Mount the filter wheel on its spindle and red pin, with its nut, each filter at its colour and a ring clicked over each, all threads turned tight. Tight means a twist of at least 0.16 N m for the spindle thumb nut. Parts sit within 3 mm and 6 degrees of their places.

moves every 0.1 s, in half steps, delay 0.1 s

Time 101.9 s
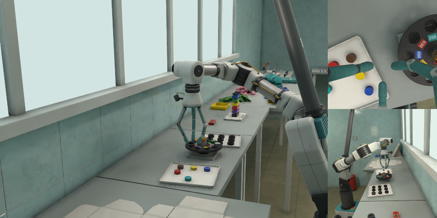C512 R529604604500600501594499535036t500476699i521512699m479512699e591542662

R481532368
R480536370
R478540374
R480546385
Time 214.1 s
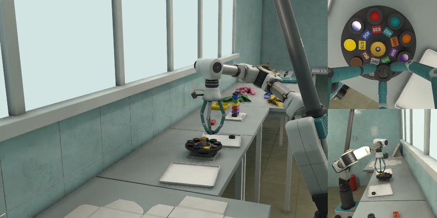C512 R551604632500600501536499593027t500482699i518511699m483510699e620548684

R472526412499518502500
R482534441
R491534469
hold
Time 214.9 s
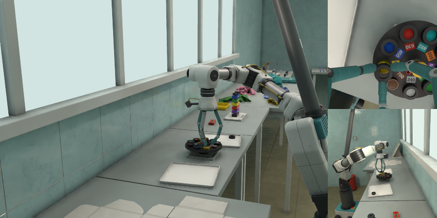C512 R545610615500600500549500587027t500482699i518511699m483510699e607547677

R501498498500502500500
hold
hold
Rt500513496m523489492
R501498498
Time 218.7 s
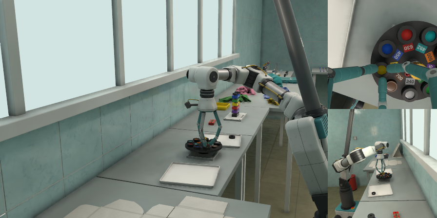C512 R545611616500600500550500587018t500485699i513508699m487508699e608548678

Rt500507498i490494497m510494497
Rt500501500i499499500m501499500
Rt500505499i495497499m504497499
Rt500497501i505503502m495502502
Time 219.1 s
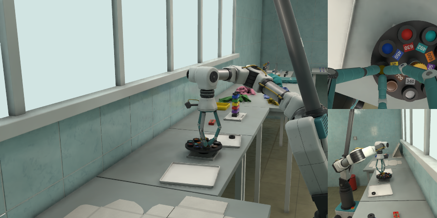C512 R545612616500600500550500587007t500489698i508504698m492505698e608548678

R501500496
R500502496i504502501m497502501
R500508496
R500514496t500497500i503501500m498502500
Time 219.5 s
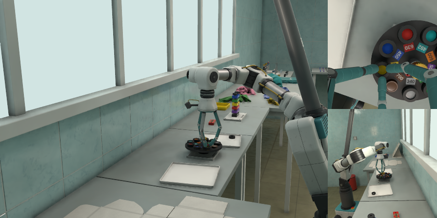C512 R545612615500600500550500587016t500486699i512507700m488507700e607548678

R501520498t500496500i504502500m496502500
R501526498i505502500m496503500
R501530498i505502501m495503501
R501532498i505503502m494503502
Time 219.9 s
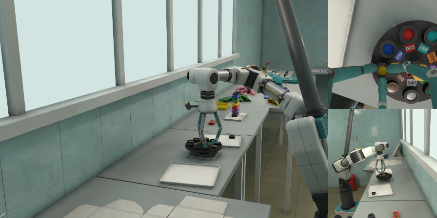C512 R545613615499600500550500587019t500482699i513508697m488508697e607548678

R500532500
Rt500505498i498498501m501498501
Rt500507498i496497501m504497501
hold
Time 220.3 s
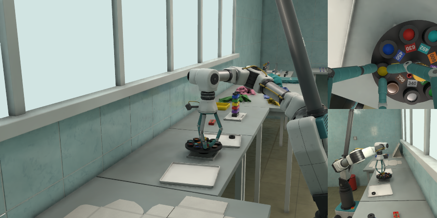C512 R545614615499600500550500587018t500484698i513508696m488508696e607549678

Rt500506499i494497501m505497501
R499524497t500506499i493496500m507496500
R501502498t500507498i491495499m508495499
R501476498t500508498i490494499m509494499e505488498
R503460503t500508497i493496498m509494498e513480499
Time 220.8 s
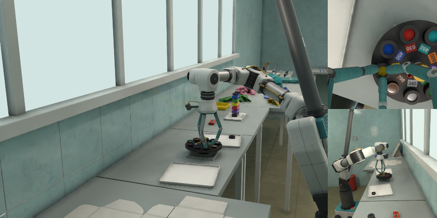C512 R545613615499600500550500587012t500486698i509505696m490507696e607549678

R509446510t500507498
R526444534500504500500t500497500i502502500m499501500
R539450565500512500500t500487503i512507503m489507503
R552462591500528500500t500481503i518511504m482510504
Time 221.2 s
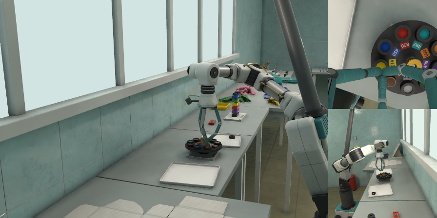C512 R546606617500600500550500587001t500492696i505503695m495503695e610545678

R563478604500542500500t500484503i516509504m484509504
R563496608500556500500t500492501e610522543
R562506612500564500500i503502501e610526538
R562514610501568498500m499501500e609528534
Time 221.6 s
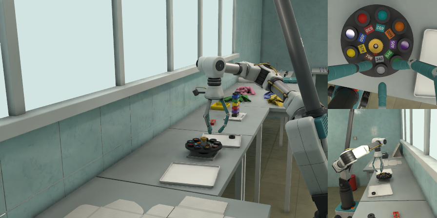C512 R556602634499600500568501574041t500472700i523513699m477513700e626548686

R562518610501570498500
R563524608501570498500
R563528608501570498500
R561532608501570498500
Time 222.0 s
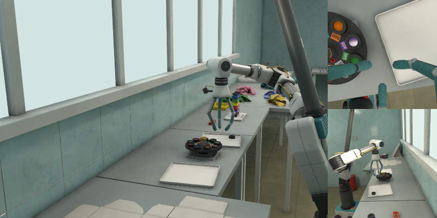C512 R566605654499600499592501540043t500472699i524514700m476514700e645553691

R561534608503568499500
R559538607503564499500e587546502
R558540604502556501500e582544500
R554542594500540500500e572540498
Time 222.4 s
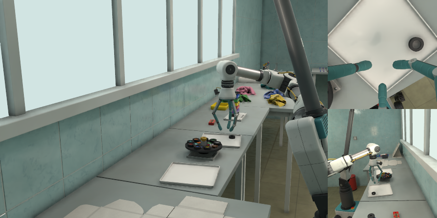C512 R576610671500600499600500505043t500472699i524514700m476514700e661561693

R546544580502526501500e559536497
R532540555
R520532531503506499500
R508518512
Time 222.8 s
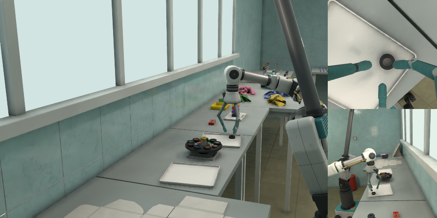C512 R585618687499600499598501481043t500472699i524514700m476514700e672567692

hold
hold
hold
hold
hold
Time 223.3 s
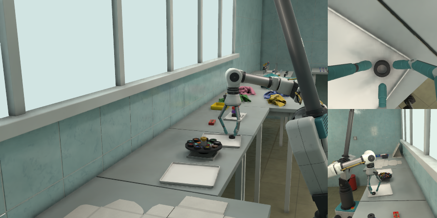C512 R586621690500600500598500480043t500472699i524514700m476514700e673568692

R501506496
R500516496
R500522496
R500520496t500503500i497498500m503498500
R501514496t500505500i495497500m505497500
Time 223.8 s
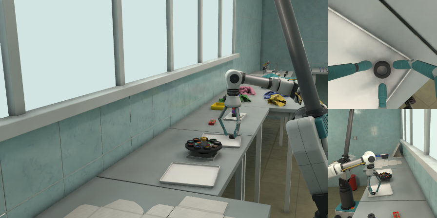C512 R586623690500600500598500480043t500472699i524514700m476514700e674569692

Rt500505500
R501502498t500505500i495497500m505497500
R499500497t500505500i495497500m505497500
Rt500501500i499500500m505497500
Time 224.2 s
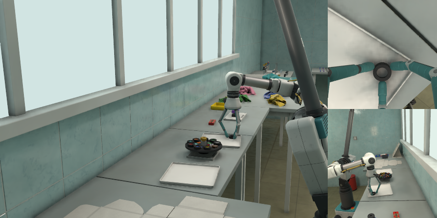C512 R586626690500600500598500480031t500478700i519511700m481511700e674570692

Rt500504499i494497498m505497498
Rt500510497i486492495m513493495
Rt500513496i484490494m515491494
Rt500512496
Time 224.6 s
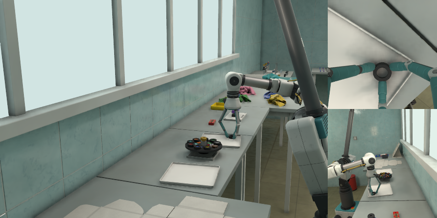C512 R586626690500600500598500480028t500479699i518510700m483510699e674570692

R501496496
R498488489i484490494
R490476475
R476462446500502500500t500512497i483490494m515491494
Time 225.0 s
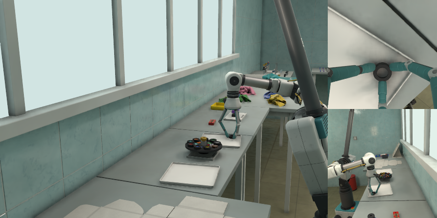C512 R586626689500600500598500480027t500480699i517510699m483510699e674570692

R465454420500504500500i483489494m516491494
R456452399500510500500t500512496i483489493e440462505
R451454389500514500500t500513496m517491494e432456504
R449456383500518500500i482488493m517490494e425452499
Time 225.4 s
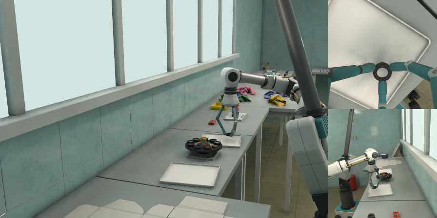C512 R581619678500600500597500478027t500480699i517510699m484510699e667565693

R450460382500520500500m517490493e422452495
R449462383498522499500t500514496i481488493m518490493
R450464382497524501500
R448468381497524501500
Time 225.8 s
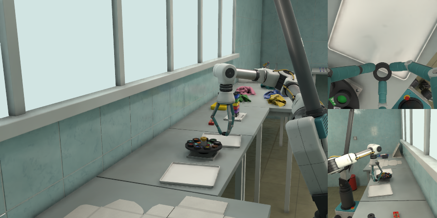C512 R571612656500600501594500465027t500480699i517510699m484510699e652556692

R448472381500522500500t500515496i480487492m519489493e407452474
R448476381500520500500i479487492e407450468
R448480381500518500500t500515495m519488492
R451492389497514501500t500516495
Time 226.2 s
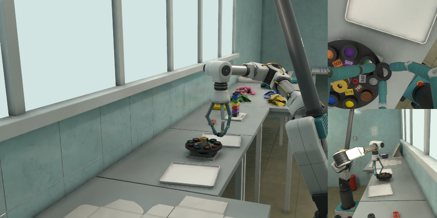C512 R562607636500600501588500453027t500480699i517510699m484510699e635547687

R457504402497510501500
R471514431
R484520457
hold
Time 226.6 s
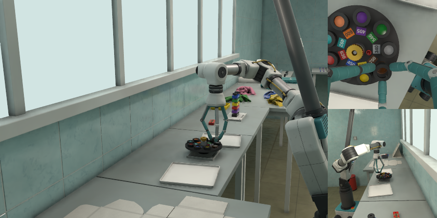C512 R554608621500600500585500448027t500480699i517510699m484509699e620542681

hold
R501500498i479486491m520489492
hold
hold
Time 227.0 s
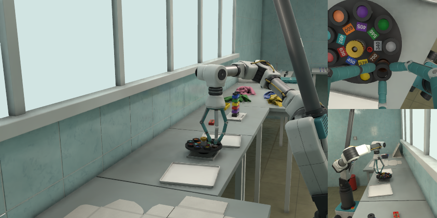C512 R554610620500600499585500448027t500480699i517510699m484510699e619542681

R502506501
R504514501
R503520503
R502518501
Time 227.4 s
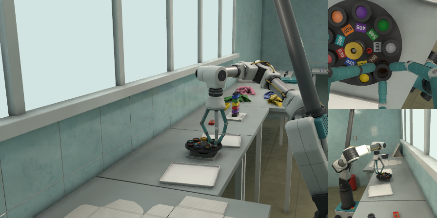C512 R554612620500600499585500448027t500480699i518510699m484510699e619543681

R500514500
R501512498
R501508498
R501506496
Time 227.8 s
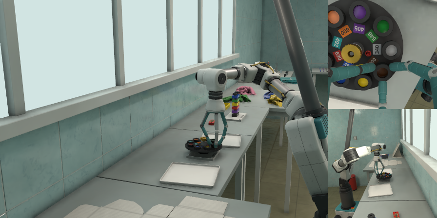C512 R554615620500600499585500448027t500480699i518510699m484510699e619544682

Re504496500
hold
hold
R501500498
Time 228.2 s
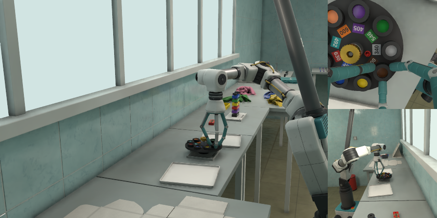C512 R554615620500600499585500448027t500480699i517510699m484510699e619544681

hold
Rt500512497i484489494m514491495
Rt500504499i495496499m505497499
Rt500499500i501500500m500501500
Rt500499500i501501500m499501500
Rt500498500i501501500m499501500
Rt500498500i502501500m498501500
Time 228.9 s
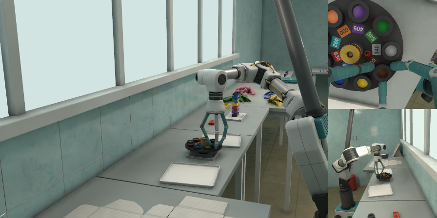C512 R554615620500600499585500448031t500478699i519511699m482511699e619544681

Rt500498500
Rt500499500i502501500
Ri502501500
Rt500501500
hold
R501494496
R501492496
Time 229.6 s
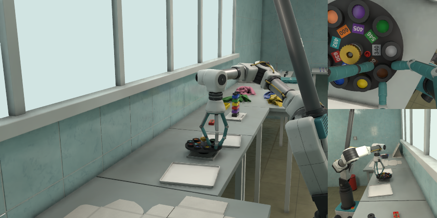C512 R554615621500600499585500448035t500477699i522512699m481512699e619544681

R501484498t500499500m498501500
R499478497t500502500i498499500m502498500
R499478497t500504500i493496500m504497500
R501482496i491495500
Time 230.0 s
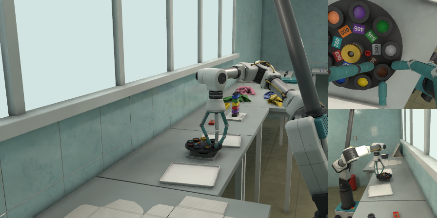C512 R554613621500600499585500448035t500477699i522512699m480512699e620543681

Rt500504500i496498500m504497500
Rt500504500i497498500m504498500
R501498498t500504500m503498500
Rt500501500i497498499m502499499
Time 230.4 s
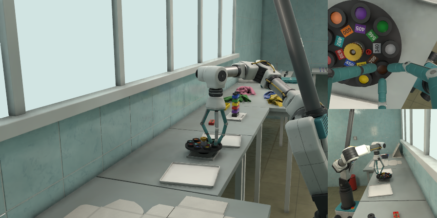C512 R554611620500600499585500448021t500483699i514508699m486508699e620542681

Rt500506498i490495497m509495497
Rt500501500i498499500m502499500
Rt500506499i493496498m507496498
Rt500498502i505503502m495503502
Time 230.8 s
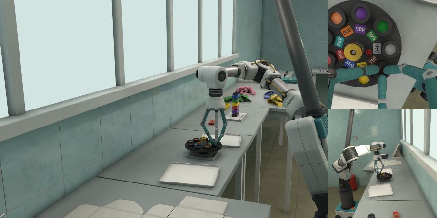C512 R554611621500600499585500448007t500488698i507504698m492505698e620542681

R501500496t500498501
R501502496
R501510496
R501514498t500498500i503502500m498501500
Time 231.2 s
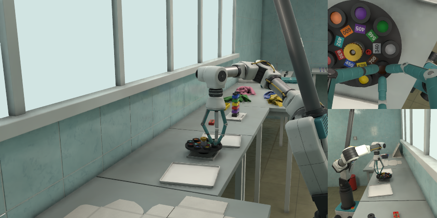C512 R554612620500600499585500448014t500486699i511507699m488507699e620542681

R501520498t500496500i504502500m496502500
R499526497t500495500i505503500
R499532497t500494501i505503501m495503501
R498534499i506504503m494503502
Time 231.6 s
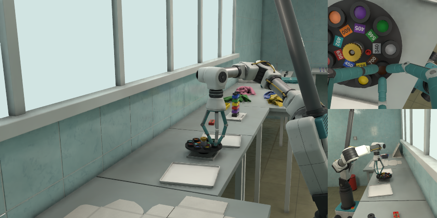C512 R554613620499600499585500448016t500485698i512507698m488507698e620543681

R500532500501500498500t500493503m493503503
R500532500t500498501i501501501m500500501
Rt500504500i494496499m507496499
Rt500509498i487493496m514492496
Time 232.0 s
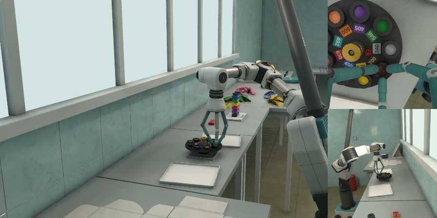C512 R554613620499600500585501448016t500485697i513507697m488507697e619543681

Rt500512497i483490495m518489494
R503526497i488493496m513491496
R509498493t500489506i511508505m488508505
R507476492t500485507i513510504m486509504
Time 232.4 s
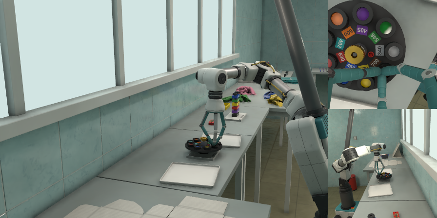C512 R553614621498600500585502448000t500491694i505501695m496501695e619544681

R505472493t500484507i512509504
R501476496t500492503i508505502m491505502
Rt500501499i502501501m498501501
Rt500504498
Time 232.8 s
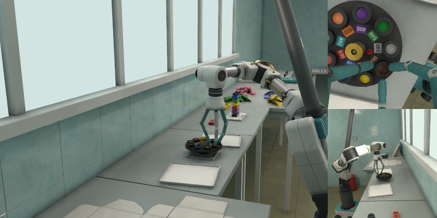C512 R554611620500600500585500448031t500475702i517510700m483510699e619542681

Rt500504498
hold
hold
R501482498
R498462499t500497500i502501500m498501500
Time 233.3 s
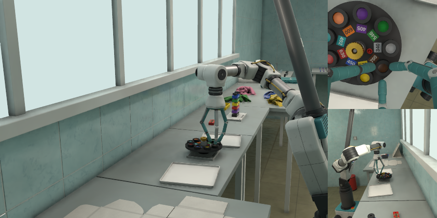C512 R554610620500600500585500448029t500479699i518510700m482510700e619542681

R494434504t500492500i507504500m493504500
R488420508t500487500i512507500m488507500e505472487
R482412514t500486500i513508500m487508500
R476416517
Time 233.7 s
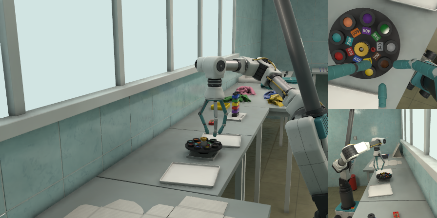C512 R553599622500600500585500448050t500468699i527516700m473516700e620539679

R478430517
R481448516
R490470509
R495486502
